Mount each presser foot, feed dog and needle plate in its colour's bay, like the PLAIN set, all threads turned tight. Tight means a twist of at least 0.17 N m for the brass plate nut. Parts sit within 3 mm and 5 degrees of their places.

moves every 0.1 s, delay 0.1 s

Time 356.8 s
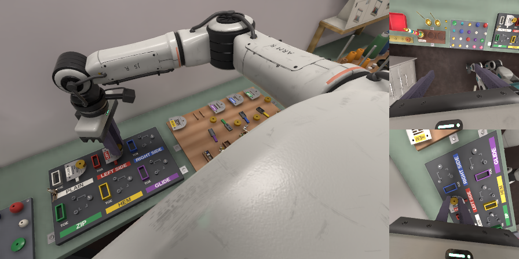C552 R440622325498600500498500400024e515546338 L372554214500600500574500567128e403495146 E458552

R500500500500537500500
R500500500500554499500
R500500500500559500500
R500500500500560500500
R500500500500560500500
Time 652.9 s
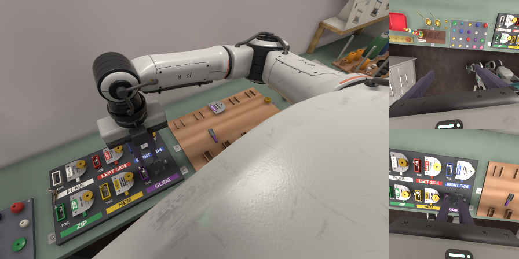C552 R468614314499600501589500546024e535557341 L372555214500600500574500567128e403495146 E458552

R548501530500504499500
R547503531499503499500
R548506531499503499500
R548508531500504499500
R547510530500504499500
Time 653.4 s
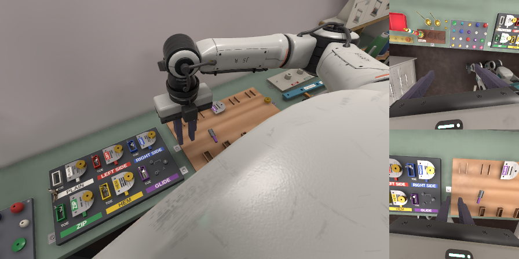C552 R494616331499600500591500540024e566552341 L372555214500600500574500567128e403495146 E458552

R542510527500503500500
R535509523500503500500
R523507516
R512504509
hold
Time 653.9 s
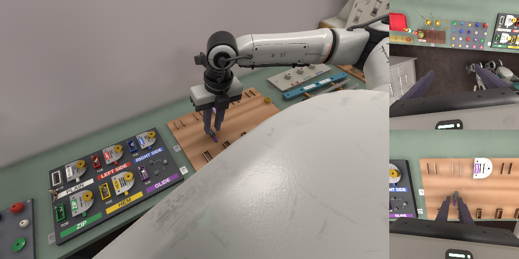C552 R512621343500600500593500536024e586546333 L371555214500600500574500567128e403495146 E458552

hold
R500500500
R500500500500501500500
hold
hold
R500501500
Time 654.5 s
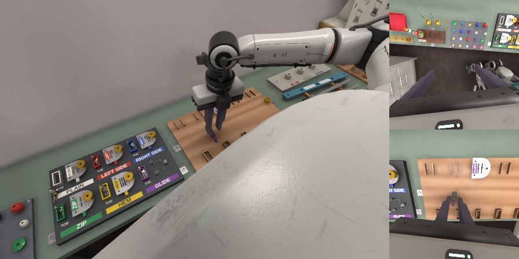C552 R513621343500600500594500535024e587545333 L372555214500600500574500567128e403495146 E458552

R500503500
R500508500
R500511500
R500513499
R500512499
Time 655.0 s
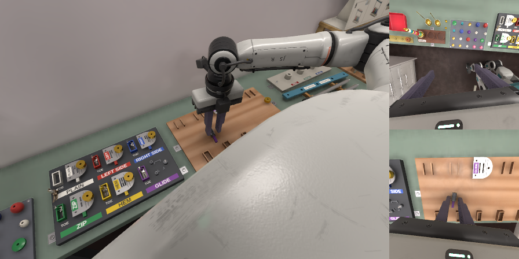C552 R513624343500600500594500535024e587546333 L372555214500600500574500567128e403495146 E458552

R500508500
R499505500
hold
hold
R501499501500500500495
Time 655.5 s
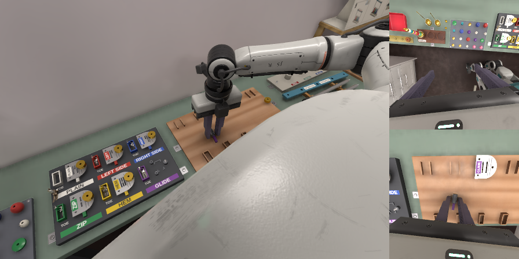C552 R512628343500600500594500535024e586548333 L372555214500600500574500567128e403495146 E458552

hold
R500500500
R499500500500500500495
hold
R500500500500500500495
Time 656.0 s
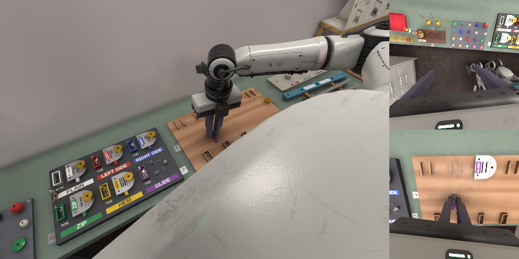C552 R512628343500600500594500535015e586547333 L372555214500600500574500567128e403495146 E458552

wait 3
R500500500500500500496
R500500500500500500505
hold
hold
R500495500
R500490500
R499489499
R497492498
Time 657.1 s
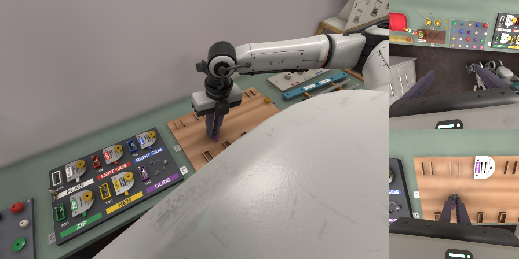C552 R512625343500600500594500535014e586547333 L372555214500600500574500567128e403495146 E458552

R495497498
R494501497
R496502498
hold
hold
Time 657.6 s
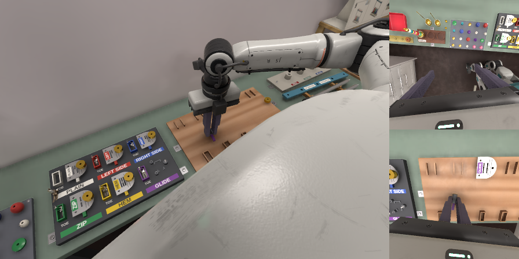C552 R510624342500600500594500535014e585548334 L372555214500600500574500567128e403495146 E458552

hold
R500501500
R500503500
R500506500
R500508500
R500507500
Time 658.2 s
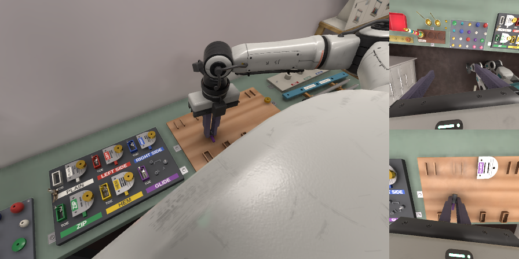C552 R510626342500600500594500535014e584548334 L372555214500600500574500567128e403495146 E458552

R500504499
hold
R500500500
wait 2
R500500500500500500510
R500500500500500500507
hold
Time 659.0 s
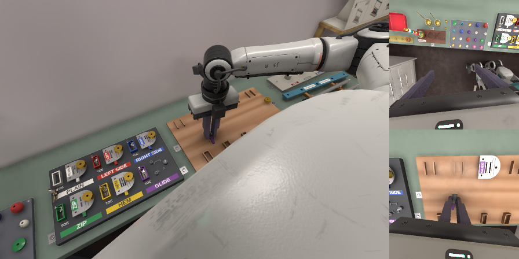C552 R510628342500600500594500535014e584549334 L372555214500600500574500567128e403495146 E458552

hold
hold
hold
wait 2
R500495500
R500489499
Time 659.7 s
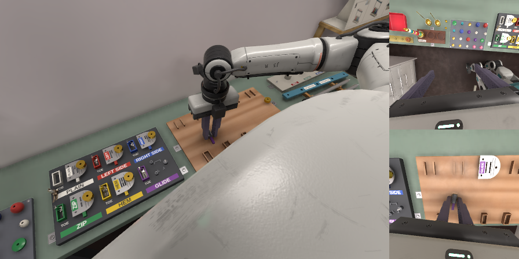C552 R510627342500600500594500535021e584549334 L372555214500600500574500567128e403495146 E458552

R501484496
R503484492500500500496
R506490487
R507496482
R506500484
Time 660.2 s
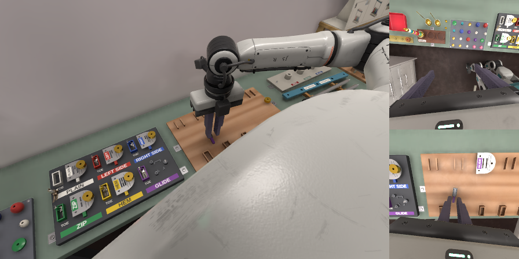C552 R512621338500600500594500535017e586546333 L372555214500600500574500567128e403495146 E458552

R504501490
hold
R500500499
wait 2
R500501500
R500503500500501500500
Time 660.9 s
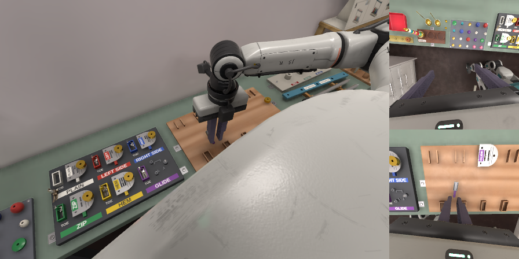C552 R513621334500600500594500535017e588545332 L372555214500600500574500567128e403495146 E458552

R500507500
R500511500
R500513500
R500512500
R500508500
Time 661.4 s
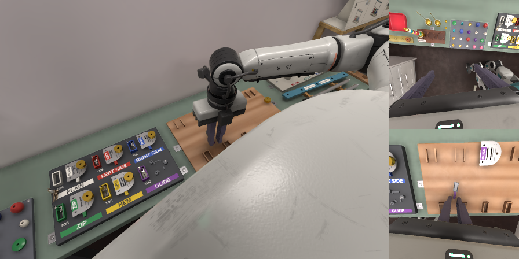C552 R513625334500600500594500534017e588547332 L372555214500600500574500567128e403495146 E458552

R500505500e500497501
R500502500
hold
hold
R500500500500500500495
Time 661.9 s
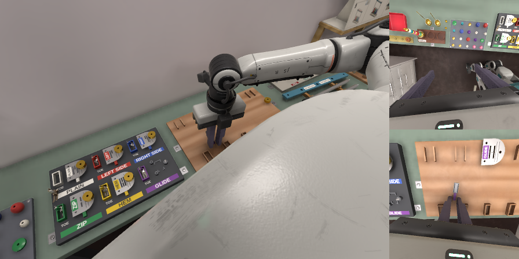C552 R513628334500600500594500534017e587547332 L372555214500600500574500567128e403495146 E458552

hold
hold
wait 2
R500500500500500500497
hold
R500500500500500500497
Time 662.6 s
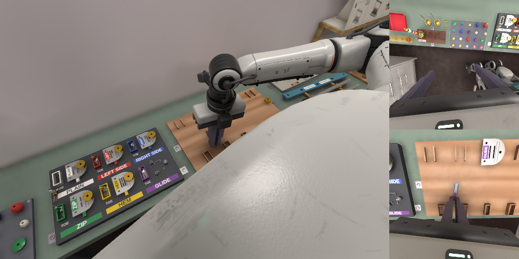C552 R513628334500600500594500534008e587547332 L372555214500600500574500567128e403495146 E458552

hold
hold
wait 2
R500495500
R500488499
R498477498
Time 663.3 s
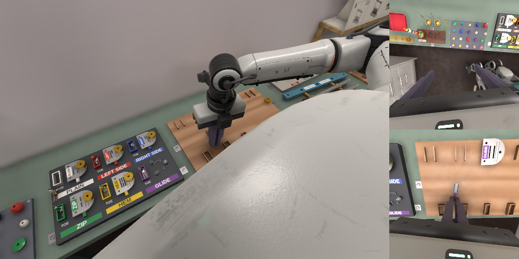C552 R513627334500600500594500534007e587546332 L372555214500600500574500567128e403495146 E458552

R493470495500499499500
R484473487500498498500
R474481479500497497500
R466491473499496496500
R462497470499495495500
